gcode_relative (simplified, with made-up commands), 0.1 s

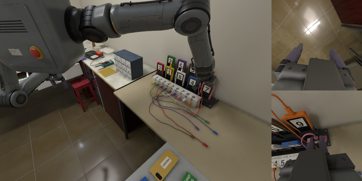R 288 -825 180, 54 -46 -71, -65 -76 -1, 18. L 247 305 85, 0 0 -100, 0 -100 0, 94. Base. Camera -455 -503 672, 76 18 -62, 19 -98 -5

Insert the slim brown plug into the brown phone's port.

T1 G91 G1 X-4.3 Y2.7 Z6.0 A-0.3 B0.6 C0.0 S18.4
